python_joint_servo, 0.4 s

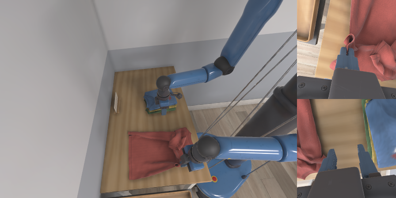R joints -8 5 87 0 -92 9, 465 -160 122, 0 0 -100, -1 -100 0, 45. L joints -9 -10 100 1 -75 14, 421 156 110, 24 -6 -97, 8 -99 8, 3. Torso joints 845. Base. Camera 563 336 815, -2 -65 -76, -99 11 -6
right.servo_j([-0.146, 0.092, 1.513, -0.003, -1.607, 0.151])
right.gripper.move(0.045)
left.servo_j([-0.162, -0.177, 1.740, 0.017, -1.311, 0.247])
left.gripper.move(0.003)
torso.move(0.845)
base.move(0.000, 0.000, 0.000)

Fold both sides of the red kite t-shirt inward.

right.servo_j([-0.146, 0.093, 1.511, -0.002, -1.607, 0.151])
left.servo_j([-0.411, -0.157, 1.743, -0.146, -1.321, 0.392])
left.gripper.move(0.002)
